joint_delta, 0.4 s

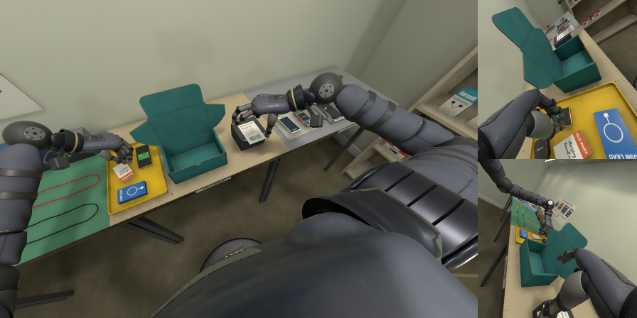R joints -11 73 15 129 103 -48 -28, 419 -241 199, 22 31 -93, 53 76 38, 96, tips 15 -12 123, 23 106 124, 6 106 125, -10 40 66, -21 39 60. L joints 49 34 -36 82 79 -83 -46, 582 180 92, 0 -1 -100, -27 96 -1, 0, tips 15 -40 125, 24 -55 126, 6 -55 125, -10 -41 66, -22 -39 60. Torso joints 669. Base. Camera 113 -33 568, 49 -26 -83, -47 -88 0

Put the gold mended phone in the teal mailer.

R499499501500500500500500t500500500i499500500m499500500r500500500l500500501 L545467489386524469382566t499536500i500465500m500465500r500500500l500500500 B500500500
